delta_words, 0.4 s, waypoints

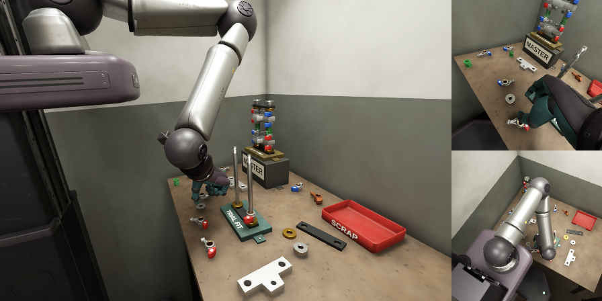R -78 296 514, -28 93 24, 64 0 76, 23, tips 16 20 124, 15 74 125, 7 43 74, -10 40 66, -21 40 60. Base. Camera 372, -2 30 95, 100 6 0

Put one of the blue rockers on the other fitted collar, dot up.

R left 63 up 8 away 166 tipaway 1 ccw 28 tipleft 2 close 1t500500500i500501500m500500500l500500500 B500500500
